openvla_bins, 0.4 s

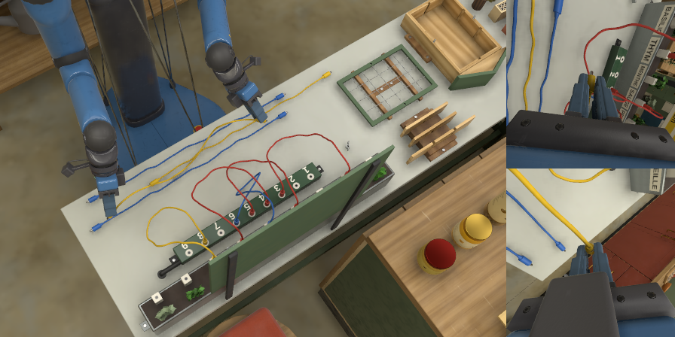R -372 106 1525, -3 83 56, 33 54 -78, 12. L 19 -150 1673, 48 65 60, 55 31 -77, 12. Base. Camera 1620, 6 -37 -93

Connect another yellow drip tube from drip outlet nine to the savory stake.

144 136 109 133 162 127 0 78 177 90 90 94 131 0 128 128 128
